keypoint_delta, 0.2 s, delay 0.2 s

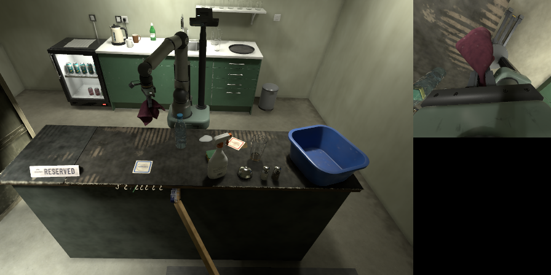R -324 743 1204, 0 100 0, -51 0 86, 13. Base. Camera 934, 2 64 77, 100 -4 0

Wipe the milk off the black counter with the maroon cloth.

R500500500497500505503500495 B499619499
